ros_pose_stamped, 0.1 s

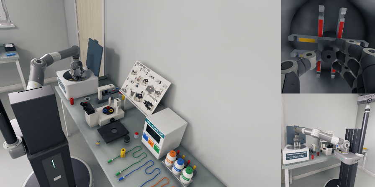R 604 -455 940, 0 1 -100, -4 100 1, 29, tips 0 -26 176, 30 21 177, 0 26 179, -30 22 178. Base. Camera -955 36 1844, 62 -55 -56, -60 -79 12
pose: {position: {x: 0.6037, y: -0.4551, z: 0.9403}, orientation: {x: -0.021, y: 1.000, z: 0.004, w: 0.002}}
gripper: {position: 0.0290}
thumb: {thumb_x: 0.0000, thumb_y: -0.0260, thumb_z: 0.1759}
index: {index_x: 0.0303, index_y: 0.0205, index_z: 0.1773}
middle: {middle_x: 0.0000, middle_y: 0.0263, middle_z: 0.1785}
ring: {ring_x: -0.0303, ring_y: 0.0220, ring_z: 0.1780}
base: {forward: 0.0000, left: 0.0000, turn_left: 0.000}

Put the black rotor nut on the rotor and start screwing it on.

pose: {position: {x: 0.6038, y: -0.4554, z: 0.9395}, orientation: {x: -0.023, y: 1.000, z: 0.004, w: 0.002}}
gripper: {position: 0.0288}
thumb: {thumb_x: 0.0000, thumb_y: -0.0265, thumb_z: 0.1759}
index: {index_x: 0.0303, index_y: 0.0213, index_z: 0.1772}
middle: {middle_x: 0.0000, middle_y: 0.0274, middle_z: 0.1786}
ring: {ring_x: -0.0303, ring_y: 0.0228, ring_z: 0.1775}
